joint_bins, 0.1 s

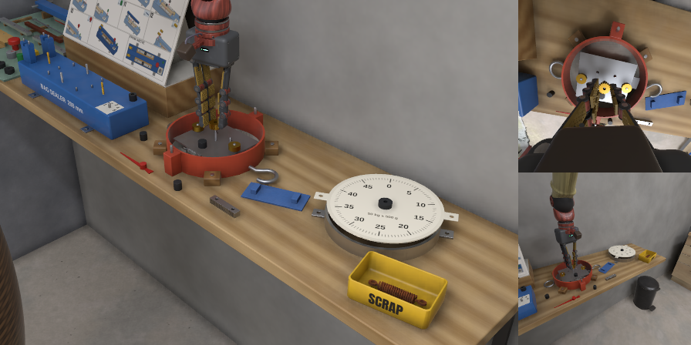R joints 8 33 31 74 0 43 -13, 679 -88 83, -1 0 -100, 8 -100 0, 23. Torso joints 313. Camera -236 -845 723, 68 48 -55, 58 -82 0

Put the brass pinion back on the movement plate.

128 129 128 128 128 127 128 34 128
